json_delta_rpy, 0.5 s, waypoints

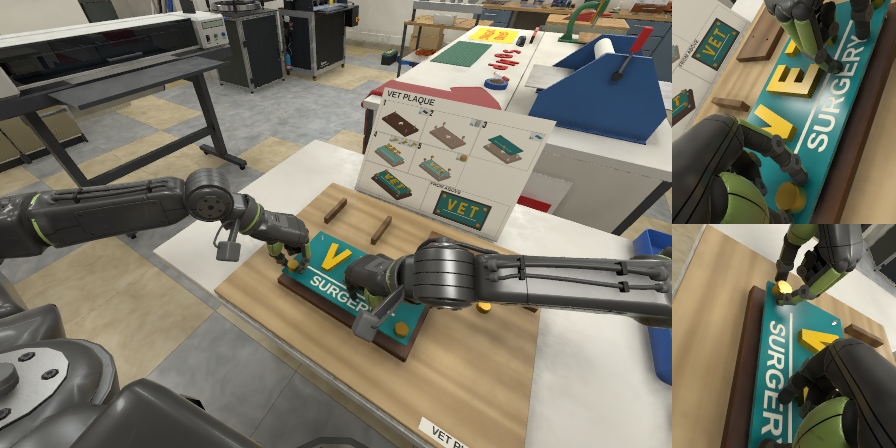R 349 93 72, 1 0 -100, 48 88 0, 19, tips 15 23 125, 15 71 126, 6 44 75, -10 40 66, -21 39 60. L 376 255 74, 0 0 -100, -65 76 0, 4, tips 2 -32 124, 30 -58 125, 7 -44 70, -10 -42 63, -22 -41 56. Base. Camera 94 34 529, 65 29 -70, 40 -92 0

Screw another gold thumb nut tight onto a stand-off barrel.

{"right": {"position": {"x": -0.4, "y": -1.6, "z": -15.3}, "rotation": {"roll": 0.2, "pitch": 0.0, "yaw": -0.2}, "grip": 0.18, "thumb": {"thumb_x": 4.0, "thumb_y": 2.3, "thumb_z": -0.1}, "index": {"index_x": -0.4, "index_y": 1.4, "index_z": 0.2}, "middle": {"middle_x": -0.1, "middle_y": 0.0, "middle_z": 0.1}, "ring": {"ring_x": 0.0, "ring_y": 0.0, "ring_z": 0.1}, "little": {"little_x": 0.2, "little_y": 0.0, "little_z": 0.1}}, "left": {"position": {"x": 0.9, "y": -0.2, "z": -0.3}, "rotation": {"roll": -0.1, "pitch": 0.1, "yaw": -0.1}, "grip": 0.15, "thumb": {"thumb_x": 17.0, "thumb_y": 5.2, "thumb_z": -0.6}, "index": {"index_x": -14.4, "index_y": -7.2, "index_z": 0.1}, "middle": {"middle_x": 0.0, "middle_y": 0.0, "middle_z": -0.6}, "ring": {"ring_x": 0.0, "ring_y": 0.0, "ring_z": 0.2}, "little": {"little_x": 0.7, "little_y": -0.1, "little_z": -0.8}}}
